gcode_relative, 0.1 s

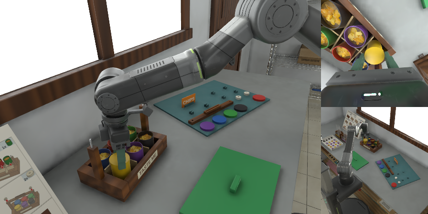R 685 423 98, 4 6 -100, -81 59 0, 59. Base. Camera 299 759 526, 50 -73 -48, -84 -54 -5

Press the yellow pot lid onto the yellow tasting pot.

G91 G1 X0.5 Y-0.1 Z-1.4 A-0.4 B0.4 C0.0 S49.0
